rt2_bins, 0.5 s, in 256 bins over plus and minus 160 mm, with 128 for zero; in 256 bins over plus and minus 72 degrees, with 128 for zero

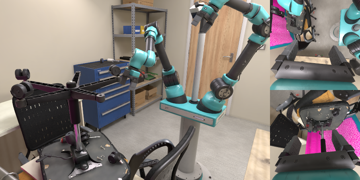R 629 -179 1099, 36 -18 -91, 24 97 -10, 94. L 332 118 1438, 24 -45 -86, -91 20 -36, 94. Camera 1364 525 1415, -71 -62 -32, -66 76 0

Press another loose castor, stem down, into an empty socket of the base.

0 150 72 51 126 137 128 0 128 128 128 128 128 128 0
